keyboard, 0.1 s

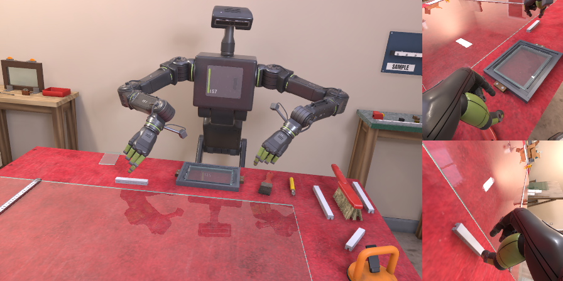R -234 530 1122, -51 86 1, -3 0 -100, 17, tips 15 24 125, 15 70 126, 6 43 75, -10 40 66, -21 39 60. L 213 521 1223, -36 90 26, 56 -1 83, 18, tips 15 -24 125, 15 -70 125, 6 -43 75, -10 -40 66, -21 -39 60. Base. Camera 593, 2 35 94, 100 -7 0

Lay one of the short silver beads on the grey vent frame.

R> f12
